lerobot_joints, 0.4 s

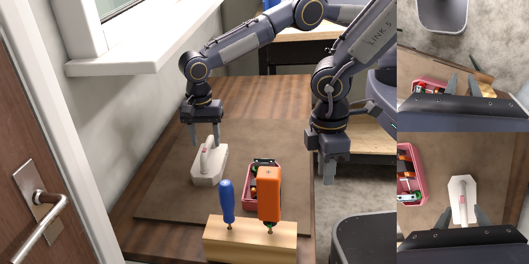R joints -21 84 -20 28 1 76 121, 662 -8 109, -1 0 -100, 97 -22 -1, 54. L joints -2 31 -4 117 -32 36 25, 402 220 134, 0 0 -100, 0 100 0, 25. Torso joints 505. Camera 611 809 625, 7 -86 -51, -99 0 -14
{"right_j1.pos": -21.2, "right_j2.pos": 83.6, "right_j3.pos": -19.6, "right_j4.pos": 27.8, "right_j5.pos": 0.6, "right_j6.pos": 75.5, "right_j7.pos": 120.6, "right_grip.pos": 49, "left_j1.pos": -1.7, "left_j2.pos": 30.6, "left_j3.pos": -4.0, "left_j4.pos": 116.9, "left_j5.pos": -31.7, "left_j6.pos": 36.0, "left_j7.pos": 24.6, "left_grip.pos": 23, "t1.pos": 504.7}

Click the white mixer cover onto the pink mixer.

{"right_j1.pos": -20.9, "right_j2.pos": 84.7, "right_j3.pos": -19.7, "right_j4.pos": 27.7, "right_j5.pos": 0.5, "right_j6.pos": 74.3, "right_j7.pos": 120.7, "right_grip.pos": 49, "left_j1.pos": -1.7, "left_j2.pos": 30.7, "left_j3.pos": -4.0, "left_j4.pos": 116.9, "left_j5.pos": -31.6, "left_j6.pos": 36.0, "left_j7.pos": 24.6, "left_grip.pos": 23, "t1.pos": 504.7}
